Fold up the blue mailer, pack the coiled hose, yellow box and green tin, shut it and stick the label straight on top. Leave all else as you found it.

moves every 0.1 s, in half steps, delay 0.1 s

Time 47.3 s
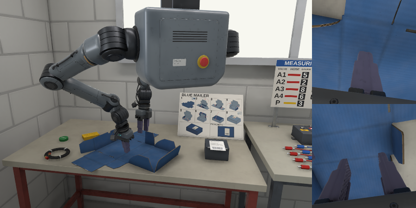C516 R482628560495600493557509581045e548525585 L462645532512598517418500558000e390540498

L500502500 B501499504
B502498514
B505495527
B508493541
B510491553
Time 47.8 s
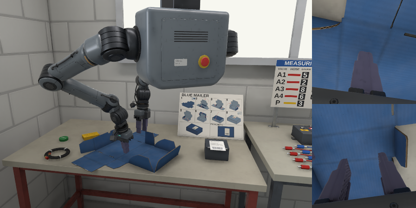C516 R480628560495600493555509583045e544525588 L461645531512598517417500555000e390540494

B512489562
B513488567
B513488570
B513488570
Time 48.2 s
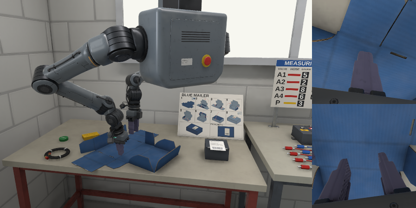C516 R467628557497600492537509592045e525525596 L454645525508598519407500538000e392540476

B513489568
B512490561
B510491552
B507493540
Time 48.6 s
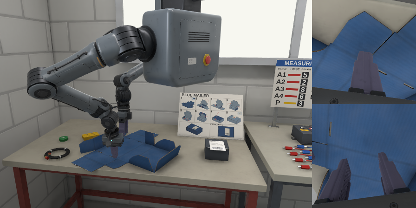C516 R454628551498600491517509598045e503525601 L448645517504598520402500518000e398540456

B504495527
B502498513
hold
hold
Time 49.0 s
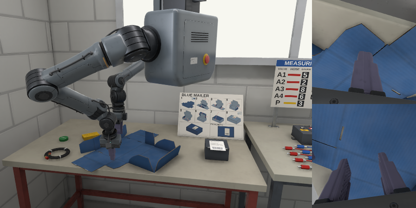C516 R449628547499600491508509599045e493525602 L446645513502598521400500509000e401540447

hold
hold
hold
R541500525508516506500 L491500546498534500500
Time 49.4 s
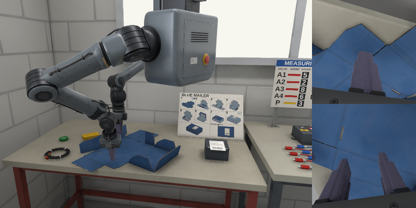C516 R449628547499600491509509599045e493525602 L446645513502598521400500509000e401540447

R583500549513530513496 L480498589496566500500
R600500564515534515500 L481496613498576498500e497482612
R599500558515536517495 L479498607498578498500e503476614
R595500550513536517500 L476498601500578498500e513478609
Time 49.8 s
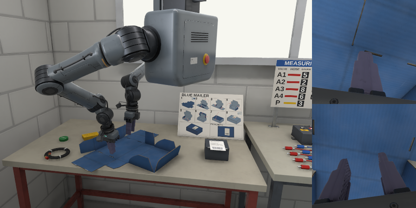C516 R466628558489599502530501596045e504525613 L443645532511598516416501554000e400538464

R595502554511534517496 L478496603504578494500e521478606
R593510556511532519500 L477496605506576492500
R585516549509530519500 L480500597508570495500
R552510527505518510500 L489520555506544496500
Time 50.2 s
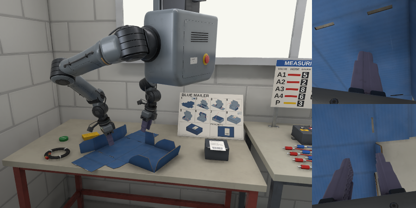C516 R487629570477596515553500585038e521527623 L437644555523597509460501592000e405533488

R518504507 L495538516
L496536496
L498526498
L500520502
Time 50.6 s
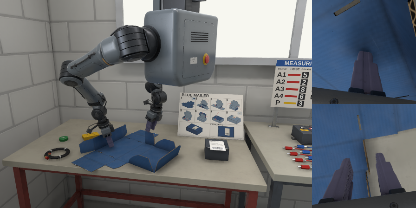C516 R491630572475595518558500582038e527529626 L436651559525596507472500596000e411536497

L500516500
L500514498
hold
hold
R498528500507500510496e496518494 L500516496
